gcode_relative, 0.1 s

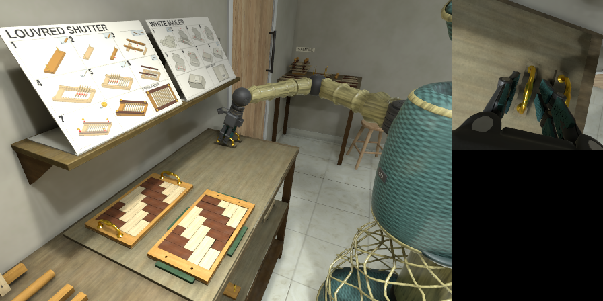R 771 -409 59, 32 -11 -94, -33 -95 0, 40. Camera 617 797 634, 11 -87 -47, -99 -13 0

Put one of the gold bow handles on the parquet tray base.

G91 G1 X0.0 Y0.5 Z0.2 A0.0 B0.0 C0.0 S0.4
